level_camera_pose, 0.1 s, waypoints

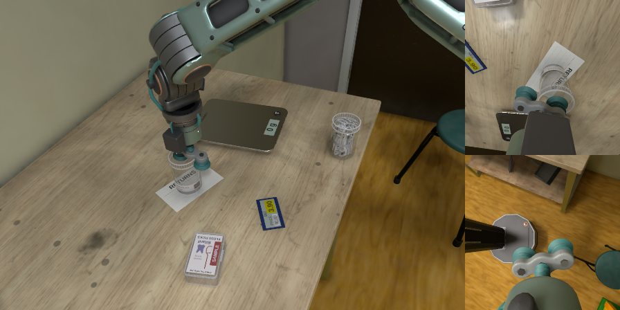R 690 244 634, -47 88 -10, -20 0 98, 40. L -113 478 508, -1 100 0, -87 -1 49, 40. Camera 1413, -5 68 73, 100 7 0
R673561408453588490480500598040 L472620377499600500413499549040

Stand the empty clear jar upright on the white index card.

L472620377500600500413499549040
